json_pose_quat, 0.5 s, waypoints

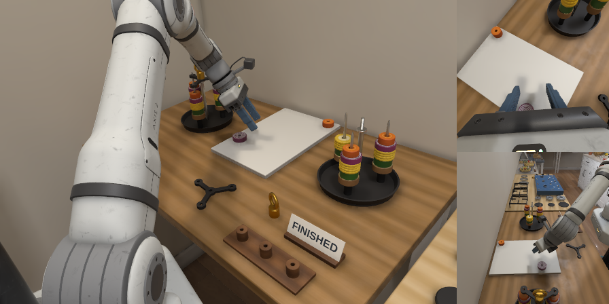R 549 420 949, 37 -35 -86, -68 -73 1, 54. Base. Camera 72 -319 1393, 39 76 -52, 85 -52 -11
{"arm": {"position": [0.549, 0.420, 0.949], "rotation": [0.099, 0.899, -0.352, 0.243], "gripper": 0.054}, "base": [0.000, 0.000, 0.000]}

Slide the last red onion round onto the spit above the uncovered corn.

{"arm": {"position": [0.528, 0.474, 0.926], "rotation": [0.090, 0.908, -0.328, 0.244]}}
